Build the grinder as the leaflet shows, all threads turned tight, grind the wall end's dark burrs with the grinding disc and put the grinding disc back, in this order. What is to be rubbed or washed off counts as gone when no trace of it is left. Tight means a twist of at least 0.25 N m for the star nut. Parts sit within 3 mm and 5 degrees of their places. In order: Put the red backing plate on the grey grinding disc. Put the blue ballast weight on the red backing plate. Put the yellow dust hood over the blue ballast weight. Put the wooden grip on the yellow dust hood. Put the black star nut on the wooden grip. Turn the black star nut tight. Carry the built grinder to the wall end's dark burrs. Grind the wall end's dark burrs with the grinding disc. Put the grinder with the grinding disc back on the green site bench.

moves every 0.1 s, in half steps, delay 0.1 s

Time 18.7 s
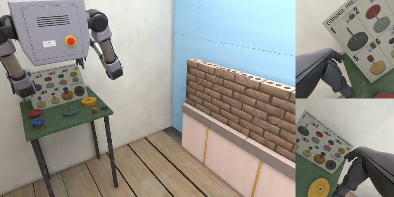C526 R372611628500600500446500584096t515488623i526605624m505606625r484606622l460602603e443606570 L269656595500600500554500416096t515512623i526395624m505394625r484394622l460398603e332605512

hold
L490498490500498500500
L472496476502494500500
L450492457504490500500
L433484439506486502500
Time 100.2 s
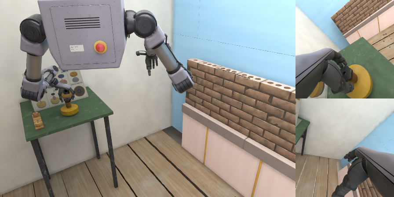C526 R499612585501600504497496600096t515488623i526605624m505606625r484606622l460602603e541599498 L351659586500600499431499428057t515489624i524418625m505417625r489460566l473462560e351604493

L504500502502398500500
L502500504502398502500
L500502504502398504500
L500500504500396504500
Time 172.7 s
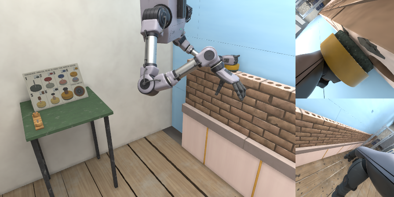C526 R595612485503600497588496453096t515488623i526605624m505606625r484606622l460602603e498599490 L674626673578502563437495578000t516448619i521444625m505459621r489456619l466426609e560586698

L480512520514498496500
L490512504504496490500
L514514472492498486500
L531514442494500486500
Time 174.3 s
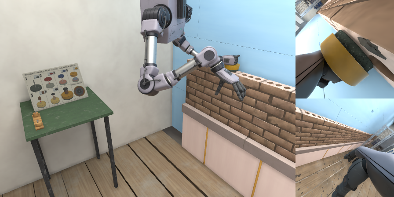C526 R595612484503600497588496453096t515488623i526605624m505606625r484606622l460602603e498599490 L673625676577501564436493577000t516448619i521444625m505461619r489456619l467428609e560583700

L455516550
L486518512500502490500l500503500
L510518480496504486500
L492514498506504494500l500503501
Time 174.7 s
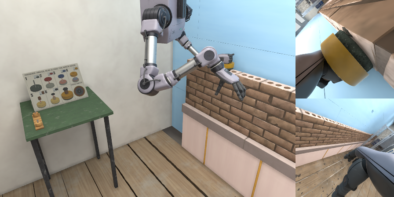C526 R595612484503600497588496453096t515488623i526605624m505606625r484606622l460602603e498599490 L667626683577502564436496577000t516448619i521444625m505461619r489456619l467427609e559576706

L476514522516500498500l500503501
L490514504506498490500l500503501
L506516482496500484500
L492514500506502490500l500503500
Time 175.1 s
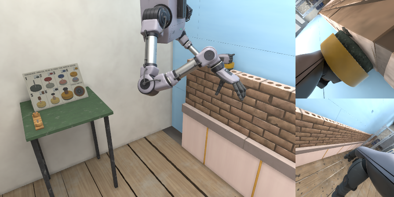C526 R595612484503600497588496453096t515488623i526605624m505606625r484606622l460602603e498599490 L668626683577503563437495577000t515448619i521444625m505461619r489456619l466426609e560575707

L476512522514500496500l500503500
L488514504506496488500
L512514472496498484500l500503500
L527514446496502486500
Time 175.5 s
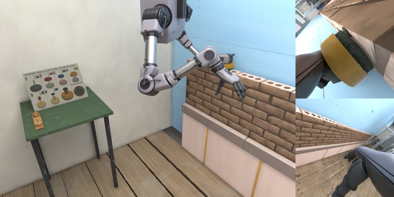C526 R595612484503600497588496453096t515488623i526605624m505606625r484606622l460602603e498599490 L668626683577502563437495577000t515448619i521445625m505462619r489456619l466425609e560575707

L535512432l500504500
L525512446
Ll500504501
hold
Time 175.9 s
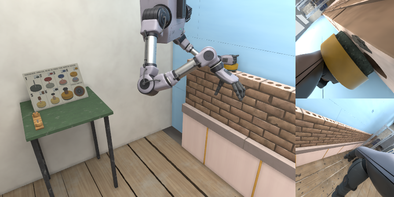C526 R595612485503600497588496453096t515488623i526605624m505606625r484606622l460602603e498599490 L674626674580503560440497580000t515448619i521445625m505462619r489456619l466425609e561583700

hold
L488512502508494492500l500503500
L478512516516492498500
L464514538514492496500l500503500
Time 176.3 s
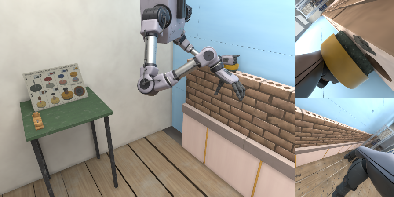C526 R595612484503600497588496453096t515488623i526605624m505606625r484606622l460602603e498599490 L674626674580503560440495580000t515448619i521445625m505462619r489456619l466425609e561582701

L449514559l500503500
L447514563l500503500
L455516546508504494500l500503500
L490516504502504488500l500503500
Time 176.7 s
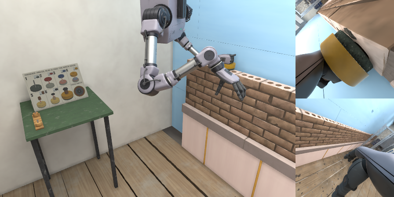C526 R595612484503600497588496453096t515488623i526605624m505606625r484606622l460602603e498599490 L668625683577502564436493577000t515447619i521444625m505461619r489456619l466426609e559575706

L512516478498504486500
L494514498506504492500
L476512520516500496500
L490514502508498490500
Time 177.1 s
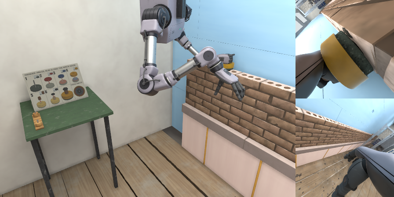C526 R595612485503600497588496453096t515488623i526605624m505606625r484606622l460602603e498599490 L667626683578504562438495579000t515448619i521445625m505462619r489456619l466425609e560574707

L508514480498500484500
L492514498506502490500
L478512520516498494500
L490514502506496488500
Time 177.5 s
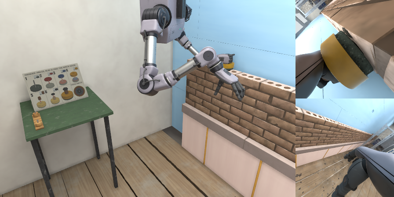C526 R595612485503600497588496453096t515488623i526605624m505606625r484606622l460602603e498599490 L668626683579504561439495579000t515448619i521445625m505462619r489456619l466426609e560574707

L512514470496498484500
L529514446496500484500
L539512430
L527512448
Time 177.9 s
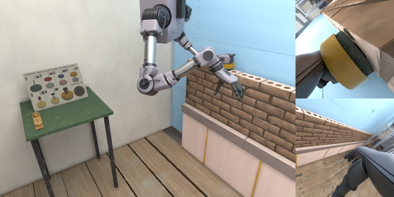C526 R595612485503600497588496453096t515488623i526605624m505606625r484606622l460602603e498599490 L671626678579504561439498579000t515448619i521445625m505462619r489456619l466425608e560581702

L506512478
L494512492500494488500
hold
L492512494502494488500
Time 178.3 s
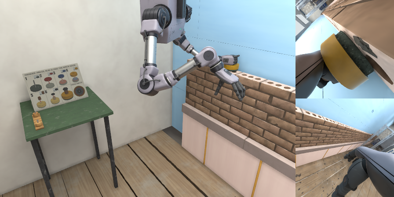C526 R595612485503600497588496453096t515488623i526605624m505606625r484606622l460602603e498599490 L674626674580503561440497580000t515448619i521445625m505462619r489456619l466425608e561583700

L488512504510494494500
L480512518516494498500
L464512540514494496500
L451514561l500503501
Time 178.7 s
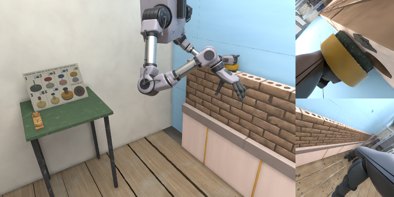C526 R596612483503600497588496453096t515488623i526605624m505606625r484606622l460602603e498599490 L673626677578502563437492578000t515448619i521444625m505462619r489456619l466427609e560581702

L449514563
L460514544508504494500
L490514500500504488500
L510514470494504486500l500502500
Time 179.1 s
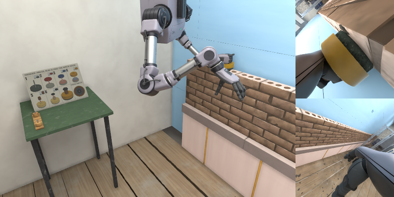C526 R595612484503600497588496453096t515488623i526605624m505606625r484606622l460602603e498599490 L668626685577501564436494577000t515448619i521444625m505462619r489456619l466426609e560574707

L494514492504504494500
L476512516514500498500l500503500
L488512498504496492500
L506514476496498486500l500503500
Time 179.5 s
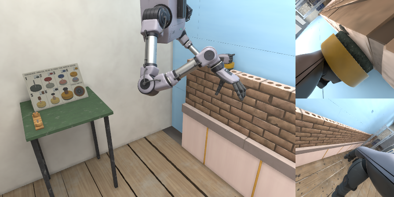C526 R596612484503600497588496453096t515488623i526605624m505606625r484606622l460602603e498599490 L668626684578502562438493578000t515448619i521445625m505462619r489456619l466426609e560573708

L492512494504502492500
L476512516514498498500
L488512500504494492500
L510514468494498486500l500504500
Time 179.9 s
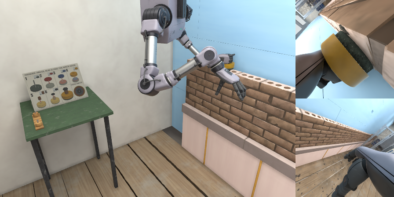C526 R596612484503600497588496453096t515488623i526605624m505606625r484606622l460602603e498599490 L668626684578502563438493578000t515448619i521445625m505462619r489456619l466426609e561573708

L529512440494502486500
L537512426
L519512450
L500512478
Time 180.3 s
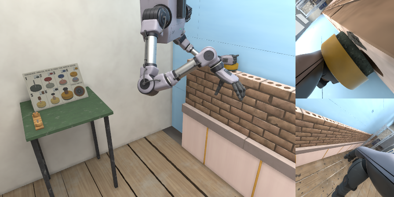C526 R595612484503600497588496453096t515488623i526605624m505606625r484606622l460602603e498599490 L674626675579502561439498579000t515448619i521445625m505462619r489456619l466425608e561582701

hold
hold
L484512500508494494500
L474512514516494500500
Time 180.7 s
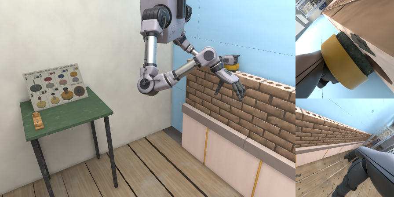C526 R595612485503600497588496453096t515488623i526605624m505606625r484606622l460602603e498599490 L675626675579502561439496579000t515448619i521445625m505462619r489456619l466425608e561584700

L460512536512496498500
L447514557510498496500l500503501
L447514557
L458514542508502494500
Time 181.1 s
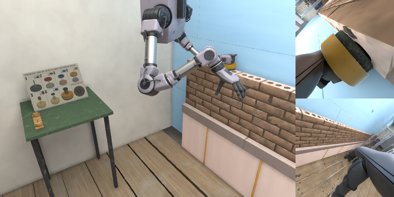C526 R596612484503600497588496453096t515488623i526605624m505606625r484606622l460602603e498599490 L670626682577501564436492577000t515447619i521444625m505462619r489456619l467427609e560578704

L486514500500504490500
L508514468494504486500
L494512488504504492500l500502500
L476512514514500498500
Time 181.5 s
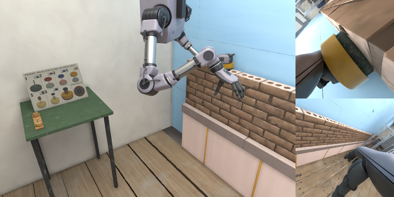C526 R595612485503600498588496454096t515488623i526605624m505606625r484606622l460602603e499599490 L668626684578502562438496578000t515448619i521445625m505463619r489456619l466425609e560576706

L486512498504498492500
L504514474494498486500l500503500
L490512492504500492500l500503500
L476512514514500498500
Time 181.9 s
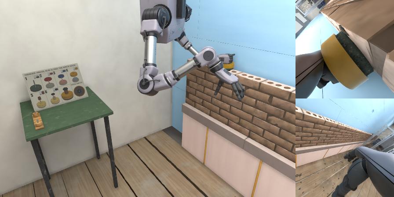C526 R595612485503600498588496453096t515488623i526605624m505606625r484606622l460602603e498599490 L668626684578502562438496578000t515448619i521445625m505462619r489456619l466425609e560576706

L488512498504496492500
L508514466492498486500l500503500
L525512440
L533512426498498488500
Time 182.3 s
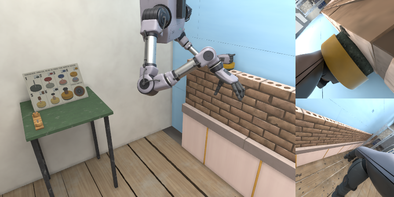C526 R595613486503600498588496453096t515488623i526605624m505606625r484606622l460602603e498599490 L670626682579502562438497579000t515448619i521445625m505463619r489456619l466425609e560577705

L519512446
hold
hold
hold
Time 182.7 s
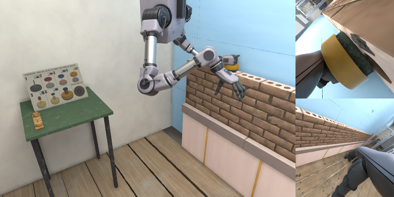C526 R595612485503600497588496453096t515488623i526605624m505606625r484606622l460602603e498599490 L675626675579502561439497579000t515448619i521445625m505463619r489456619l466425609e561584700

L480512498508494494500
L468512510516494500500
L456512532514496498500
L443514551l500503500
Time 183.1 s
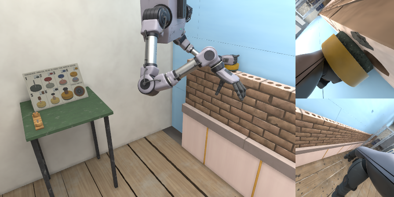C526 R596612484503600497588496453096t515488623i526605624m505606625r484606622l460602603e498599490 L673626676578501562438492578000t515448619i521445625m505462619r489456619l467427609e561582701

L443516555508500496500
L454514537508504494500
L484514496500504488500l500503500
L508514464496504486500
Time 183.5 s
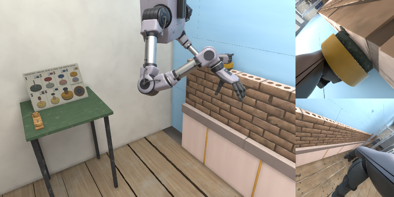C526 R595612484503600497588496453096t515488623i526605624m505606625r484606622l460602603e498599490 L667626685577501564436494577000t515447618i521444625m505462619r489456619l467428609e559574708

L492514484506504494500
L476512512514498498500l500503501
L486514496504496492500l500503501
L502516472496498486500
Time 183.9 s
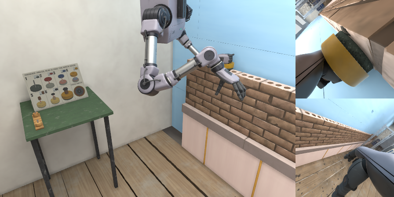C526 R596612484503600497588496453096t515488623i526605624m505606625r484606622l460602603e498599490 L667626684578502562438493578000t515448619i521445625m505462619r489456619l467428609e560573708

L488514490504500492500
L474512514514498496500l500503500
L484514496506496490500
L506516464494498486500
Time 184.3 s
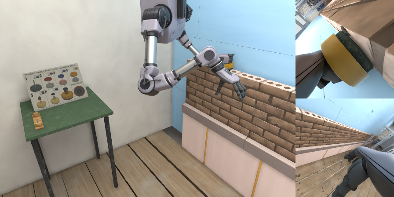C526 R596612484503600497588496453096t515488623i526605624m505606625r484606622l460602603e498599490 L668626684578501563437495578000t515448619i521445625m505462619r489456619l467427609e560575707

L523514438494500486500
L531512424
L515514446500496488500
L496512478
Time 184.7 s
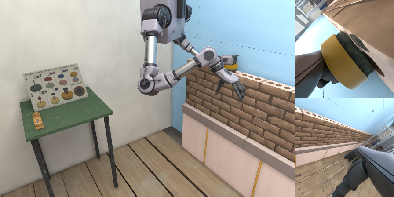C526 R595612484503600497588496453096t515488623i526605624m505606625r484606622l460602603e498599490 L674626675579502561439498579000t515448619i521445625m505463619r489456619l466426609e560582701

hold
L490514488
L490514490500492490500
L484514498508492494500
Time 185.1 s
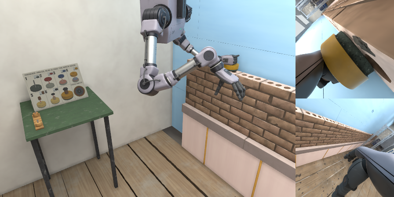C526 R595612485503600497588496453096t515488623i526605624m505606625r484606622l460602603e498599490 L674626674580502560440497580000t515448619i521445625m505463619r489456619l466426609e561583700

L476514512516494498500
L462514536514494496500
L447514557l500503500
L445516559
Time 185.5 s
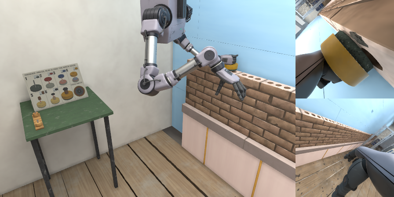C526 R596612483503600497588496453096t515488623i526605624m505606625r484606622l460602603e498599490 L671625678578502563437493578000t515447618i521444625m505462619r489456619l467428609e560580702

L454516543
L484516500502504490500l500503500
L506516466496504486500
L490514488504504494500l500503500
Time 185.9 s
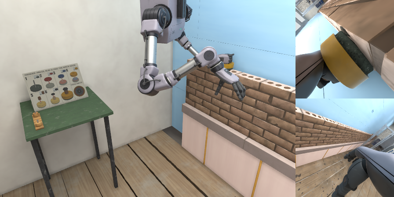C526 R595612485503600497588496453096t515488623i526605624m505606625r484606622l460602603e498599490 L667626684577502564436496577000t515448619i521445625m505463619r489456619l467427609e559575706

L474512514514500498500
L486514496506498490500
L500514472496498486500l500503500
L488514492504500492500
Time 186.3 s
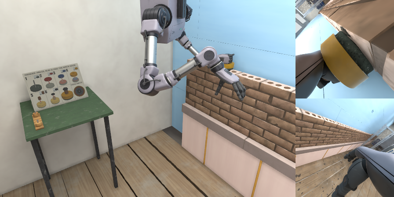C526 R595612485503600497588496453096t515488623i526605624m505606625r484606622l460602603e498599490 L668626684578502563437496578000t515448618i521445625m505463619r489456619l467428609e560575707

L474512514514500496500
L484514498506498492500
L506516466496498486500
L521514438496500486500
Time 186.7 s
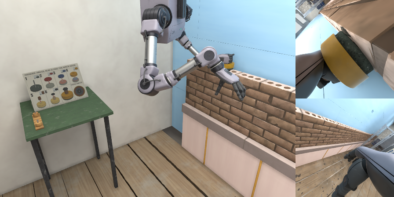C526 R595612485503600497588496453096t515488623i526605624m505606625r484606622l460602603e498599490 L668626684578502563437496578000t515448618i521445625m505463619r489456619l467428609e560575707

L529514424
L515514444500496488500
L496512478l500503501
hold
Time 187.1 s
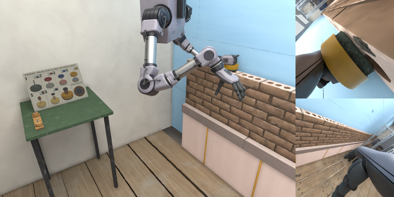C526 R595612485503600497588496453096t515488623i526605624m505606625r484606622l460602603e498599490 L674626674580502560440497580000t515448618i521445625m505463619r489456619l466427609e561583700

hold
L486514500508492494500l500503500
L480514516516492498500l500503500
L466514538514494496500l500503500
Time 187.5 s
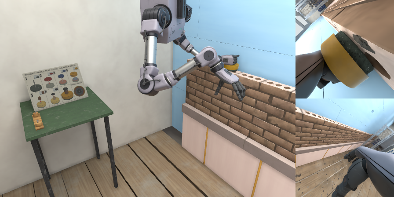C526 R595612484503600497588496453096t515488623i526605624m505606625r484606622l460602603e498599490 L674626674579502561440494579000t515448618i521445625m505463619r489456619l466427609e561583701

L451514559l500503500
L449514565
L457514546508502494500
L486514498500504488500l500503500
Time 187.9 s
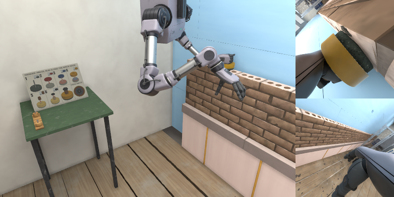C526 R595612484503600497588496453096t515488623i526605624m505606625r484606622l460602603e498599490 L667626685577502564436493577000t515447618i521444625m505462619r489456619l467428609e560574707

L506514466494504486500
L494512488504504494500
L478512512514500498500
L486512498506496492500
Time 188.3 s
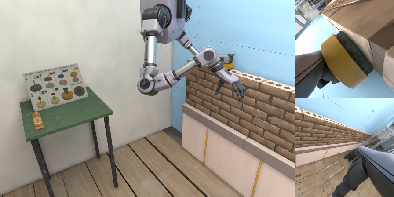C526 R596612484503600497588496453096t515488623i526605624m505606625r484606622l460602603e498599490 L668626684579502562439494579000t515448618i521445625m505463619r489456619l467428609e560575707

L502514474494498486500
L490514492504502492500
L476512516514498498500
L486512498504494492500
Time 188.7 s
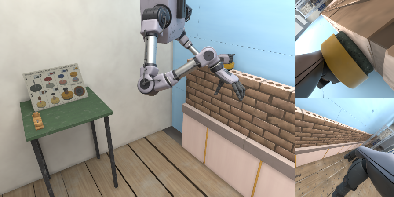C526 R596612484503600497588496453096t515488623i526605624m505606625r484606622l460602603e498599490 L668626684579502561439494579000t515448618i521445625m505463619r489456619l467428609e560574707

L506514466494498486500
L525512438494502486500
L533512424
L517512446
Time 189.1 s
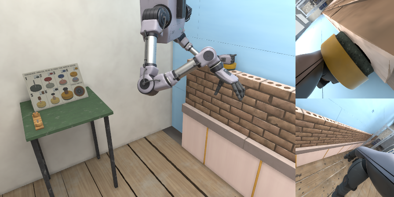C526 R595612485503600497588496453096t515488623i526605624m505606625r484606622l460602603e498599490 L673626676580502561439497580000t514448618i521446625m505463618r489456619l466427609e561582701

Ll500503501
hold
hold
L498504468l500503500
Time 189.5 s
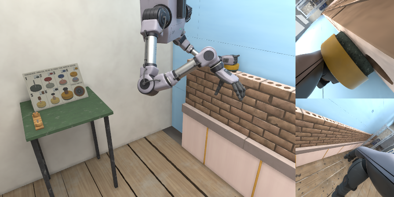C526 R595612485503600497588496453096t515488623i526605624m505606625r484606622l460602603e498599490 L674626674580502560440497580000t514448618i521446625m505463618r489456619l466425609e561584700

L511496444l500503500
L529496420
L541498410l500503500
L549500413
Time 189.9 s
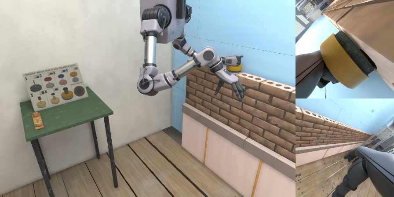C526 R595612484503600497588496453096t515488623i526605624m505606625r484606622l460602603e498599490 L679625663580501561439498580000t515448618i521445625m505463619r489456619l466426609e561590693

L549500419
L543500426
L533500440
L520502470494494498500
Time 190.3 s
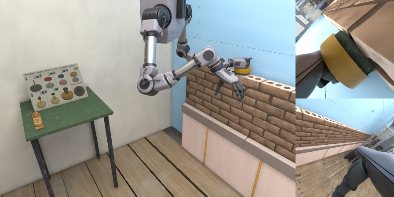C526 R595612484503600497588496453096t515488623i526605624m505606625r484606622l460602603e498599490 L690625647579500561439498579000t515448618i521445625m505463619r489456619l466426609e568604673

L508506498490496506500t504481489i499515493
L502506502t501493497i500505498l500501500
Lt500501500i500499500l500499500
Lm500499500r500499500
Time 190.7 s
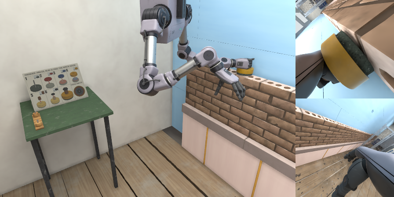C526 R595612484503600497588496453096t515488623i526605624m505606625r484606622l460602603e498599490 L691626646578505562438498579000t515449619i521444625m505463618r489456619l466425609e568604671

Lt500501500m500498500r500498500l500499500
Li500500499m500497500
Lt499503500i500498499m500495501r500496500l500498500
Lt499512503i501494500m500491503r499491501l499495500
Lt500524506i501491501m500479507r499484502l499494501
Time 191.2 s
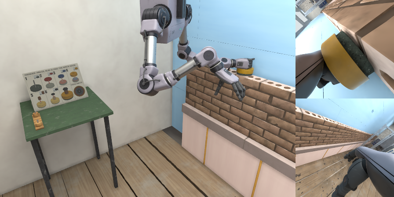C526 R595612484503600497588496453096t515488623i526605624m505606625r484606622l460602603e498599490 L691626646578505562438498578000t516449618i521442625m505462617r489454619l466423609e568604671

Lt500534506i501489501m500474508r498481502l498488500
Lt499539504i501489500m500472507r499487501l498489499
Lt500535499i501489499r499488501l498491498
Lt500529497i501489500m500484501r499488501l498490495
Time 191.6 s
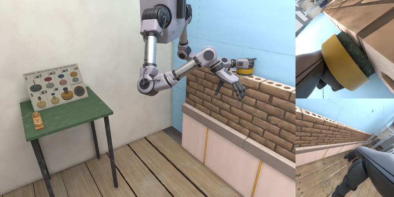C526 R595612484503600497588496453096t515488623i526605624m505606625r484606622l460602603e498599490 L691626646578505562438499578031t515480624i523430626m505437625r488435621l463409608e568605670

Lt501523496i501486500m500486500r499487501l498490495
Lt500516497i502484500m500486500r499487500l497488493
Lt501509499i501485499m500490500r499489500l498490494
L496502504500500500500t500499502i501495500l499496497
